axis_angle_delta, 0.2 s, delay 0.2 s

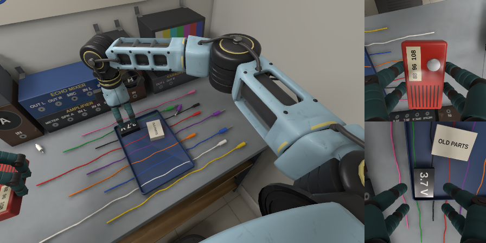R 553 -63 84, 0 0 -100, -100 1 0, 53, tips 19 -35 131, 19 35 131, -19 35 131, -19 -34 131. L 387 199 186, 0 -1 -100, 17 99 -1, 52, tips 19 33 130, 19 -35 131, -19 -35 131, -19 34 131. Base. Head -30 50. Camera 121 -38 514, 55 -32 -77, -50 -87 0

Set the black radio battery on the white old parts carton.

right position: 0.3 -0.1 -4.4; rotation: -0.88 0.47 -0.01 0.5; gripper: 5.3; thumb: 0.0 0.0 0.0; index: 0.0 0.0 0.0; middle: 0.0 0.0 0.0; ring: 0.0 -0.1 0.0
left position: 0.0 0.0 0.0; rotation: 0.90 -0.44 0.00 0.4; gripper: 3.7; thumb: 0.0 -1.6 -0.3; index: 0.0 2.6 -0.6; middle: 0.0 2.6 -0.6; ring: 0.0 -2.4 -0.6
base: 0.0 0.0 0.0
head: 0.1 0.0
